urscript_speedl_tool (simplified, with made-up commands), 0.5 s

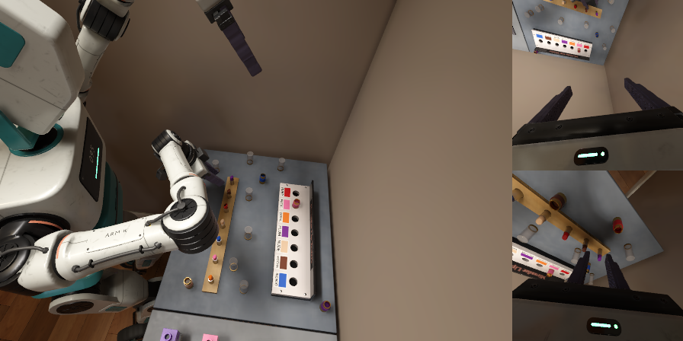R -99 759 560, 43 87 24, -48 0 88, 38. L -8 309 573, 48 87 14, -28 0 96, 128. Base. Camera 858, 4 79 62, 100 -5 0

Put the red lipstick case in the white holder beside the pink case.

right: speedl(in_tool([0.096, 0.070, 0.011, -0.05, -0.02, -0.10]), a=5)
right: rq_move(179)
left: speedl(in_tool([0.000, 0.000, 0.000, 0.00, 0.00, 0.00]), a=5)
left: rq_move(0)
set_base([0.000, 0.000, 0.000])
